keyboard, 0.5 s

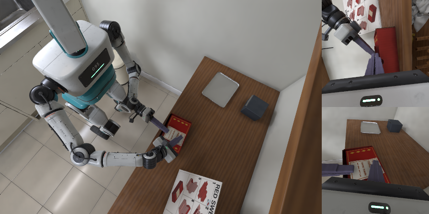R 149 924 203, 64 57 52, 63 0 -78, 0. L 73 928 245, 78 10 -62, -9 99 4, 2. Base. Camera 1785, 4 92 39, 100 -4 0

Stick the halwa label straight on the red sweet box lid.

L> a3 w1 z7
